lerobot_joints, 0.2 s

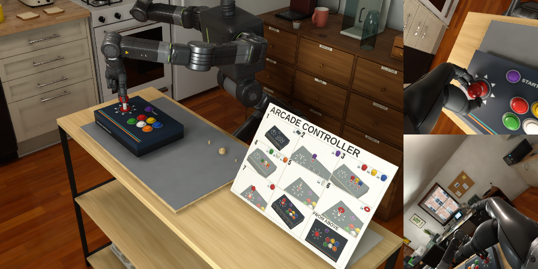R joints 94 52 -25 133 -116 70 -52, 397 -116 468, 34 94 -3, 93 -33 16, 96, tips 15 -12 123, 21 106 124, 4 106 125, -13 107 122, -28 104 102. L joints 111 22 -94 50 114 -95 -79, 607 179 118, 13 35 -93, 30 88 37, 27, tips 22 -25 124, 23 -71 126, 6 -64 125, -10 -43 56, -22 -41 51. Torso joints 200. Camera 1039 1645 909, -39 -75 -54, -89 46 0
{"right_j1.pos": 94.3, "right_j2.pos": 52.0, "right_j3.pos": -24.7, "right_j4.pos": 132.9, "right_j5.pos": -115.8, "right_j6.pos": 70.3, "right_j7.pos": -52.3, "right_grip.pos": 100, "right_thumb_x.pos": 14.9, "right_thumb_y.pos": -12.0, "right_thumb_z.pos": 123.1, "right_index_x.pos": 21.1, "right_index_y.pos": 105.6, "right_index_z.pos": 124.2, "right_middle_x.pos": 3.9, "right_middle_y.pos": 106.3, "right_middle_z.pos": 125.3, "right_ring_x.pos": -12.5, "right_ring_y.pos": 106.7, "right_ring_z.pos": 121.6, "right_little_x.pos": -28.1, "right_little_y.pos": 104.4, "right_little_z.pos": 102.2, "left_j1.pos": 111.2, "left_j2.pos": 21.7, "left_j3.pos": -94.3, "left_j4.pos": 50.3, "left_j5.pos": 114.1, "left_j6.pos": -95.1, "left_j7.pos": -78.7, "left_grip.pos": 29, "left_thumb_x.pos": 21.5, "left_thumb_y.pos": -25.0, "left_thumb_z.pos": 124.5, "left_index_x.pos": 23.4, "left_index_y.pos": -71.1, "left_index_z.pos": 126.1, "left_middle_x.pos": 5.5, "left_middle_y.pos": -63.7, "left_middle_z.pos": 125.5, "left_ring_x.pos": -10.1, "left_ring_y.pos": -43.0, "left_ring_z.pos": 56.0, "left_little_x.pos": -21.8, "left_little_y.pos": -41.4, "left_little_z.pos": 51.0, "t1.pos": 200.1}

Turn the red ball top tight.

{"right_j1.pos": 94.4, "right_j2.pos": 52.0, "right_j3.pos": -24.7, "right_j4.pos": 133.0, "right_j5.pos": -115.7, "right_j6.pos": 70.3, "right_j7.pos": -52.2, "right_grip.pos": 100, "right_thumb_x.pos": 14.9, "right_thumb_y.pos": -12.0, "right_thumb_z.pos": 123.1, "right_index_x.pos": 21.1, "right_index_y.pos": 105.6, "right_index_z.pos": 124.3, "right_middle_x.pos": 3.9, "right_middle_y.pos": 106.3, "right_middle_z.pos": 125.3, "right_ring_x.pos": -12.6, "right_ring_y.pos": 106.7, "right_ring_z.pos": 121.6, "right_little_x.pos": -28.2, "right_little_y.pos": 104.3, "right_little_z.pos": 102.2, "left_j1.pos": 112.5, "left_j2.pos": 21.2, "left_j3.pos": -94.4, "left_j4.pos": 49.4, "left_j5.pos": 114.9, "left_j6.pos": -96.8, "left_j7.pos": -78.8, "left_grip.pos": 32, "left_thumb_x.pos": 21.4, "left_thumb_y.pos": -22.6, "left_thumb_z.pos": 124.4, "left_index_x.pos": 23.4, "left_index_y.pos": -72.7, "left_index_z.pos": 125.2, "left_middle_x.pos": 5.5, "left_middle_y.pos": -65.0, "left_middle_z.pos": 124.7, "left_ring_x.pos": -10.7, "left_ring_y.pos": -42.7, "left_ring_z.pos": 55.5, "left_little_x.pos": -21.3, "left_little_y.pos": -41.2, "left_little_z.pos": 51.2, "t1.pos": 200.2}
